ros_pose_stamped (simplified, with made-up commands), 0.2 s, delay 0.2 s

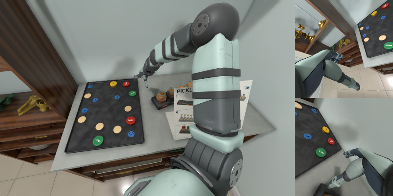R 553 -371 178, 0 0 -100, 96 -30 0, 81, tips 12 -11 103, 20 89 104, 5 89 106, -9 34 56. L 380 230 320, 0 0 -100, -100 0 0, 81, tips 13 10 103, 18 -89 104, 3 -89 105, -11 -90 102. Base. Head -39 49. Camera 115 -47 639, 51 -41 -75, -63 -78 0
right_pose: {position: {x: 0.5527, y: -0.3712, z: 0.1778}, orientation: {x: -0.805, y: -0.593, z: 0.003, w: 0.000}}
right_gripper: {position: 0.0806}
right_thumb: {thumb_x: 0.0123, thumb_y: -0.0108, thumb_z: 0.1031}
right_index: {index_x: 0.0199, index_y: 0.0893, index_z: 0.1042}
right_middle: {middle_x: 0.0051, middle_y: 0.0891, middle_z: 0.1057}
right_ring: {ring_x: -0.0088, ring_y: 0.0339, ring_z: 0.0559}
left_pose: {position: {x: 0.3802, y: 0.2303, z: 0.3204}, orientation: {x: 0.706, y: -0.708, z: 0.001, w: 0.001}}
left_gripper: {position: 0.0806}
left_thumb: {thumb_x: 0.0126, thumb_y: 0.0103, thumb_z: 0.1033}
left_index: {index_x: 0.0177, index_y: -0.0890, index_z: 0.1043}
left_middle: {middle_x: 0.0034, middle_y: -0.0895, middle_z: 0.1053}
left_ring: {ring_x: -0.0106, ring_y: -0.0901, ring_z: 0.1021}
base: {forward: 0.0000, left: 0.0000, turn_left: 0.000}
head: {pan: -0.676, tilt: 0.849}

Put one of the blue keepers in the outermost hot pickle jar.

right_pose: {position: {x: 0.5524, y: -0.3713, z: 0.1779}, orientation: {x: -0.805, y: -0.593, z: 0.002, w: 0.001}}
right_gripper: {position: 0.0804}
right_thumb: {thumb_x: 0.0124, thumb_y: -0.0104, thumb_z: 0.1039}
right_index: {index_x: 0.0199, index_y: 0.0895, index_z: 0.1046}
right_middle: {middle_x: 0.0052, middle_y: 0.0893, middle_z: 0.1057}
right_ring: {ring_x: -0.0084, ring_y: 0.0337, ring_z: 0.0565}
left_pose: {position: {x: 0.3799, y: 0.2302, z: 0.3206}, orientation: {x: 0.706, y: -0.708, z: 0.001, w: 0.000}}
base: {forward: 0.0468, left: 0.0804, turn_left: -0.022}
head: {pan: -0.674, tilt: 0.849}
